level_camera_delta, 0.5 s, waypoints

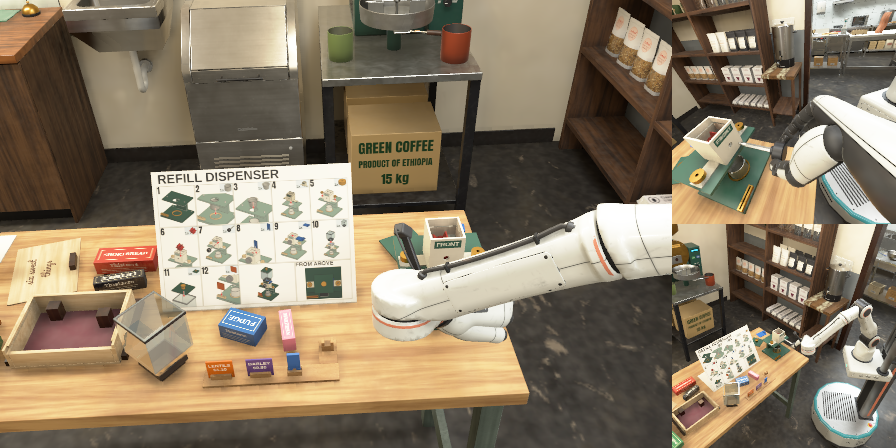R 206 767 777, 0 77 64, 100 -3 5, 19, tips 22 38 176, 23 93 178, 9 64 89, -15 61 79, -31 59 72. Base. Camera 940, -2 61 80, 100 3 0

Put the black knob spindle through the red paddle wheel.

R493505514501500499485t504531490i504469489m500500500r500500499l501500500 B500500500
